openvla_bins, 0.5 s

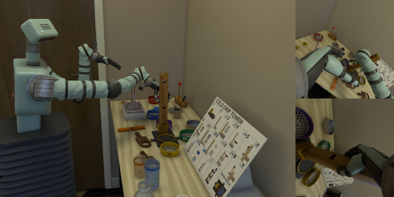R 83 11 1593, 17 87 -46, 97 -7 21, 38, tips 12 17 104, 17 68 107, 4 66 105. L -199 -193 1683, 61 50 -61, -64 -15 -76, 81, tips 13 10 103, 18 -89 104, 3 -90 105. Base. Camera 1570, 0 -94 -35

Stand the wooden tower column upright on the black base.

128 137 131 128 128 128 72 128 128 128 128 128 128 128 128 128 128 128 128 128 128 128 255 128 128 128 128 128 128 128 128 128 128 128 128
